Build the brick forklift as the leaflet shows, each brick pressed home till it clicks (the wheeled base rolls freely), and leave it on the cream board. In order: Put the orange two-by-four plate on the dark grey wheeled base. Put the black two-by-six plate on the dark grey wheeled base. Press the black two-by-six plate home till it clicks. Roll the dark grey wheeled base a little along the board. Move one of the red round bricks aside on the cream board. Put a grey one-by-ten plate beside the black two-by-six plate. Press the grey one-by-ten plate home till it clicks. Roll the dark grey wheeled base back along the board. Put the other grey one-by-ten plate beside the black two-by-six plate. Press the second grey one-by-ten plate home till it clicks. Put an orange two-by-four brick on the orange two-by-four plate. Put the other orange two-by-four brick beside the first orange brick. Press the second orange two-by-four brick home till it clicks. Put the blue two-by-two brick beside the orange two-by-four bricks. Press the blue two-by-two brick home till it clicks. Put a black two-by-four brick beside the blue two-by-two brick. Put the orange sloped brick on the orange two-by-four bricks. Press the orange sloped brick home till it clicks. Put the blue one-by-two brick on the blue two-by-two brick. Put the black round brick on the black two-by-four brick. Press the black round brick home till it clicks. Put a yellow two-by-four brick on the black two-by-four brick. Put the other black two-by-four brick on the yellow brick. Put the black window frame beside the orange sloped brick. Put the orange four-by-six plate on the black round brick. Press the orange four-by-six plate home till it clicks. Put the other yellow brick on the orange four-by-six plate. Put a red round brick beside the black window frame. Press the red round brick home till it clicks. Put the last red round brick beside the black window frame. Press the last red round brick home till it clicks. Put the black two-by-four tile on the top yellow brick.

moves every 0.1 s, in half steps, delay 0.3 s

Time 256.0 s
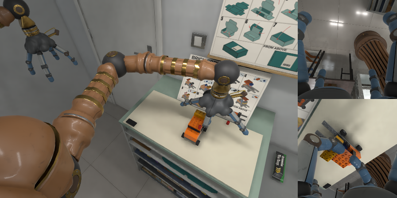C546 R566651357507599510440513421023t500479662i646500657m500521663r354500657e462584380 L364606421500600500596500528196t500610679i610500679m500390679r390500679e298555341

R587558536517500484500e546544484
R567576528515502486500
R541580516511502491500
R521568508
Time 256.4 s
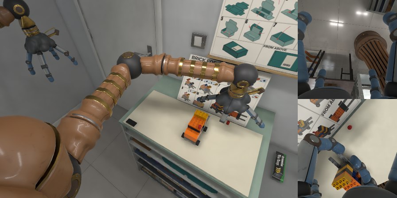C546 R591661368517596523441529424023t500478662i646500657m500521663r354500657e476588376 L364605421500600500596500528196t500610679i610500679m500390679r390500679e298555341

R508548500504500495500
R501530498
R499512498
hold
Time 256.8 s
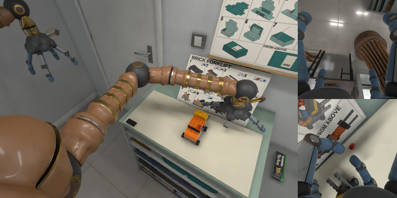C546 R595674370520594527442533426023t500478662i646500657m500521663r354500657e480596374 L364606421500600500596500528196t500610679i610500679m500390679r390500679e298555341

hold
hold
R501508498
R501518498
R501524498
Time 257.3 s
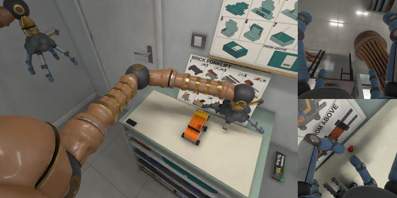C546 R595676370521594527442534426023t500478662i646500657m500521663r354500657e480597374 L364606421500600500596500528196t500610679i610500679m500390679r390500679e298555341

R499526498
R499522496
R499516498
R499508498
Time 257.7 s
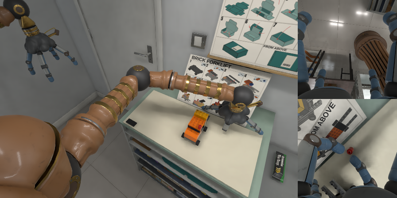C546 R596680371521594527442534426023t500478662i646500657m500521663r354500657e480600373 L364606421500600500596500528196t500610679i610500679m500390679r390500679e298555341

R497504497
hold
Rt500505501m500496501
hold
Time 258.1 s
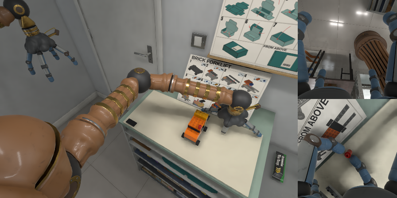C546 R596684370521594527442534426022t500478662i646500657m500521662r354500657e481602373 L363606421500600500596500528196t500610679i610500679m500390679r390500679e298555341

R500500500t500505500m500496501
R500500500t500506500m500495500
Rt500501499m500498499r501500501
Rt500502498i495500504m500497497r505500505
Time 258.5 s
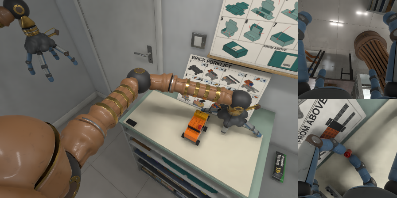C546 R596684370521594527442534426015t500483663i646500657m500517663r354500657e481602373 L364606421500600500596500528196t500610679i610500679m500390679r390500679e298555341

Ri493500506r507500506
Ri492500506r508500506
Ri493500506r505500504
Rt500501499i493500505r506500504
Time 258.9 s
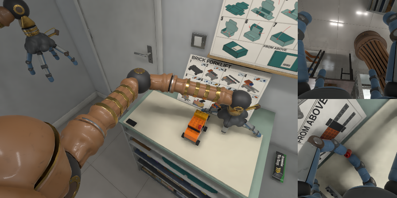C546 R596684370521594527442534426014t500484663i642500660m500517663r358500661e481602373 L364606421500600500596500528196t500610679i610500679m500390679r390500679e298555341

Ri494500504r506500504
R501494498
R501484498
R501468496
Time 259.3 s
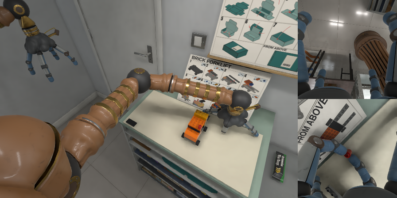C546 R596684370521594527442534426014t500484663i633500668m500517663r367500667e481602373 L364606421500600500596500528196t500610679i610500679m500390679r390500679e298555341

R500448494m500498499r501500501
R505438483
R515438465
R524456447
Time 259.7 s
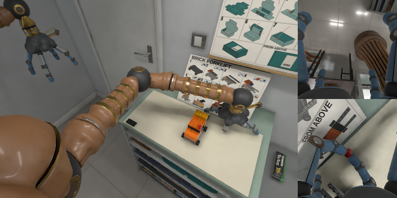C546 R596678370521594527442534426013t500484663i632500668m500516662r368500668e481599374 L364606421500600500596500528196t500610679i610500679m500390679r390500679e298555341

R531478436
R528504441
R519522458
R507538475
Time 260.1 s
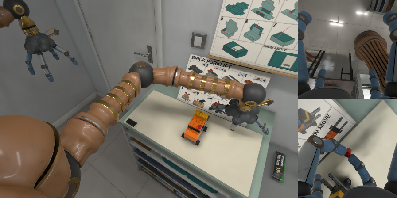C546 R601669360521594527442534426013t500484663i632500668m500516662r368500669e487594371 L363605421500600500596500528196t500610679i610500679m500390679r390500679e298555341

R501550490
R499546498
R499532498
R499518498
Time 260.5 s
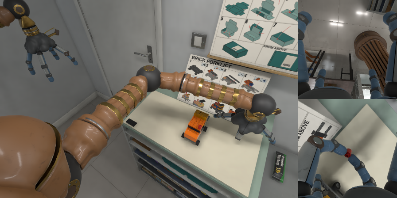C546 R604677354521594527442534426013t500484663i632500668m500516662r368500669e492598369 L364606421500600500596500528196t500610679i610500679m500390679r390500679e298555341

R499512498
R499510498
R499506498
R499502498
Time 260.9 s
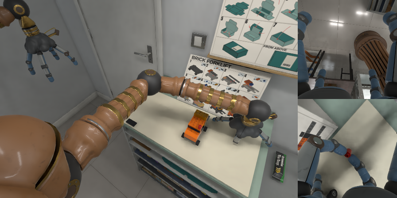C546 R604683354521594527442534426013t500484663i632500668m500516662r369500669e492602368 L364606421500600500596500528196t500610679i610500679m500390679r390500679e298555341

R497500497
Rm500499500
R499500498t500501500m500501500
Rt500499500
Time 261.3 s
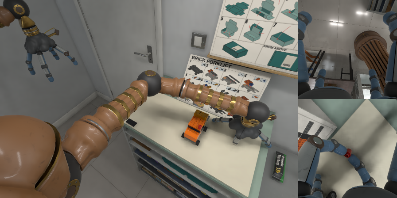C546 R604684354521594527442534426013t500484663i632500668m500516662r369500669e492602368 L364606421500600500596500528196t500610679i610500679m500390679r390500679e298555341

Rt500498500m500502500
Rt500497500m500503500
Rt500497500m500504500
hold
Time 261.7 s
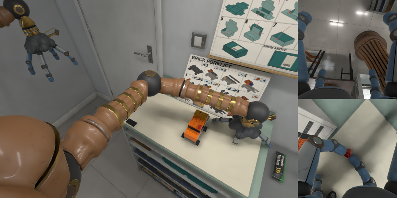C546 R604684354521594527442534426015t500483663i632500668m500517662r369500669e492602368 L364606421500600500596500528196t500610679i610500679m500390679r390500679e298555341

Rm500505502
hold
Rm500504502
Rm500504502
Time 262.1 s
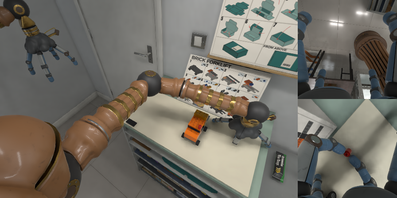C546 R604684354521594527442534426020t500480663i632500668m500519661r369500669e492602368 L364606421500600500596500528196t500610679i610500679m500390679r390500679e298555341

hold
Rm500504502
R499494498
R499484498
R499468498499500502500
R499450498497500503500t500499500i507500495m500499500r493500495
R501448498490500507500t500501499i514500490m500499499r486500489
R501464502481500515500t500502499i508500494m500497498r491500493
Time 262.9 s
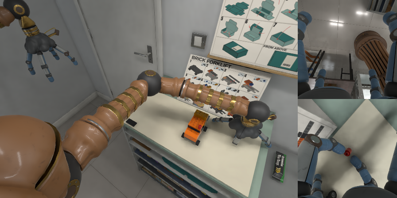C546 R604682354520594527442534426024t500480663i632500668m500523663r369500669e492601368 L364606421500600500596500528196t500610679i610500679m500390679r390500679e298555341

R504482501474500519500t500501500i507500494m500499500r492500493
R502494501470500523500t500501500i499500500m500497499r499500500
R500502500475502520500i501500499r505500504
R501506498484500512500t500499501i508500493m500499501r498500499
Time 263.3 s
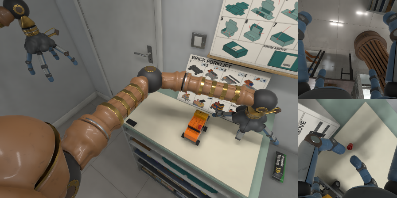C546 R604673354511598514439517422021t500481662i640500662m500521662r357500660e495597367 L363606421500600500596500528196t500610679i610500679m500390679r390500679e298555341

R499504498492500506500
Ri507500493
Ri502500498
hold
